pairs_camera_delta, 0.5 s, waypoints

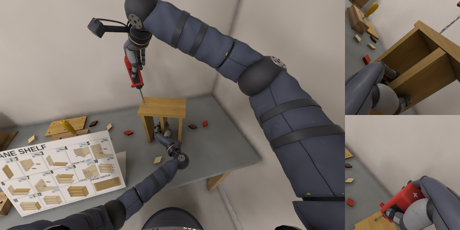R -139 -166 471, -3 65 76, -51 -66 55, 32, tips 33 29 122, 22 78 125, 5 73 124, -12 65 120, -27 73 109. L -49 47 681, 9 -73 68, 100 6 -6, 11, tips 15 -32 124, 23 -57 127, 4 -58 125, -13 -58 122, -30 -57 110. Base. Head 0 47. Camera 670, 0 -68 -73

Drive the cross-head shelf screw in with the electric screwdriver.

R: position x=+2 y=+9 z=+11 rotation rx=-1.1 ry=+0.8 rz=+0.1 grip=-15 thumb thumb_x=+0 thumb_y=+46 thumb_z=-28 index index_x=-2 index_y=-35 index_z=-11 middle middle_x=+0 middle_y=-8 middle_z=-1 ring ring_x=+0 ring_y=+0 ring_z=+0 little little_x=+0 little_y=+0 little_z=+0 | L: position x=+0 y=+0 z=+1 rotation rx=-0.1 ry=+0.1 rz=-0.2 grip=-11 thumb thumb_x=+3 thumb_y=-24 thumb_z=-9 index index_x=-2 index_y=+15 index_z=-5 middle middle_x=+0 middle_y=+5 middle_z=-2 ring ring_x=+0 ring_y=+2 ring_z=-1 little little_x=+2 little_y=+4 little_z=-1 | base forward=+0 left=+0 turn_left=+0.0
